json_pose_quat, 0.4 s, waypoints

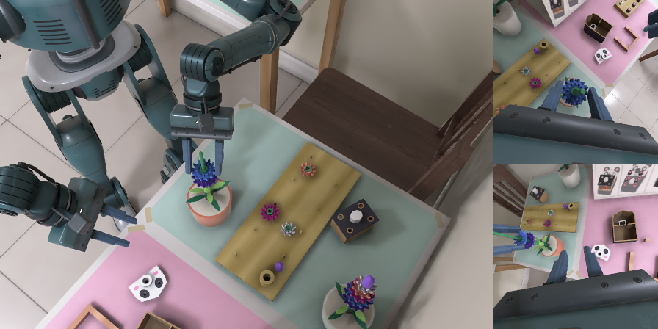R 549 -142 225, 34 50 -79, 63 -75 -21, 30. L 508 45 201, 42 -33 -84, -63 -78 0, 47. Camera 942 -131 1041, -41 26 -88, 56 83 -2
{"right": {"position": [0.549, -0.142, 0.225], "rotation": [0.198, -0.901, -0.292, -0.254], "gripper": 0.030}, "left": {"position": [0.508, 0.045, 0.201], "rotation": [0.092, 0.905, -0.321, 0.263], "gripper": 0.047}}

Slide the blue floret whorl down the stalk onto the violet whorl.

{"left": {"position": [0.508, 0.045, 0.195], "gripper": 0.045}}
